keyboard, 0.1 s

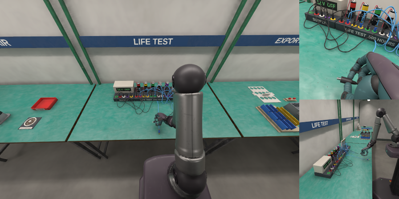R 45 713 403, -48 88 -5, -11 0 99, 2, tips 18 34 106, 18 56 108, 7 45 62, -10 43 56, -22 42 51. Base. Camera 783, 0 74 67, 100 0 0

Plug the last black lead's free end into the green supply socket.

> x2
